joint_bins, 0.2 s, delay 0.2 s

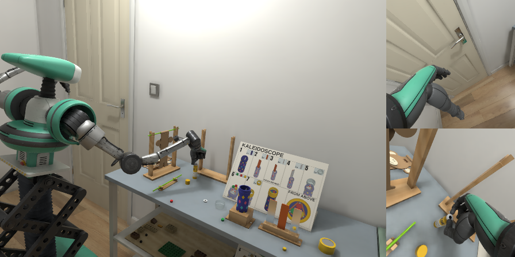R joints 44 33 19 69 42 -82 -41, 593 -507 91, 6 0 -100, 96 26 6, 6, tips 18 32 107, 18 61 107, 6 44 66, -10 42 59, -22 41 53. L joints 77 110 -36 112 105 -80 9, 380 461 380, 0 0 -100, -100 0 0, 96, tips 15 12 123, 21 -106 124, 4 -106 125, -13 -107 122, -28 -104 102. Torso joints 208. Base. Camera -552 -1209 677, 81 52 -27, 56 -83 8

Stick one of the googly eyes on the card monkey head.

129 129 128 124 129 130 125 0 128 128 128 128 128 128 128 128 128 128 128 128 128 128 128 128 128 128 128 128 128 128 255 128 128 128 128 128 128 128 128 128 128 128 128 128 128 128 128 128 128 128
